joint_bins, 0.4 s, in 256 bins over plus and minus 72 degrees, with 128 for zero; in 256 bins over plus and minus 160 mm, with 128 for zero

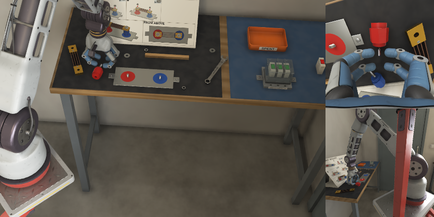R joints -29 39 112 0 29 -98, 714 250 871, 0 0 -100, -61 79 0, 20, tips 18 -18 131, 18 18 130, -18 17 131, -18 -17 130. Torso joints 452. Base. Camera 115 -784 2095, 41 46 -78, 77 -63 3

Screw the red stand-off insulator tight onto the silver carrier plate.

128 131 128 128 125 128 41 128 128 128 128 128 128 128 128 128 128 128 128 128 128 128 128
